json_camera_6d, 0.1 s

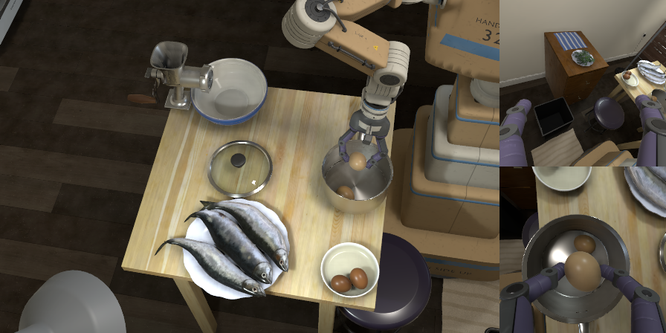R 267 -16 1521, -12 74 66, -95 -28 14, 38, tips 0 -27 146, 0 27 146. L 848 19 1132, -60 75 29, -76 -64 10, 126, tips 0 75 146, 0 -74 147. Camera 1465, -8 -50 -86
{"right": {"position": [0.267, -0.016, 1.521], "rotation": [-0.290, 0.611, -0.737, -0.949, -0.283, 0.139], "gripper": 0.038, "thumb": [0.000, -0.027, 0.146], "index": [0.000, 0.027, 0.146]}, "left": {"position": [0.848, 0.019, 1.132], "rotation": [-0.261, 0.157, -0.952, -0.759, -0.643, 0.103], "gripper": 0.126, "thumb": [0.000, 0.075, 0.146], "index": [0.000, -0.074, 0.147]}}

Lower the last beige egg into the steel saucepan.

{"right": {"position": [0.272, -0.028, 1.531], "rotation": [-0.332, 0.612, -0.718, -0.934, -0.318, 0.161], "gripper": 0.023, "thumb": [0.000, -0.020, 0.144], "index": [0.000, 0.018, 0.144]}, "left": {"position": [0.848, 0.019, 1.132], "rotation": [-0.261, 0.155, -0.953, -0.759, -0.642, 0.103], "gripper": 0.126, "thumb": [0.000, 0.075, 0.146], "index": [0.000, -0.074, 0.147]}}
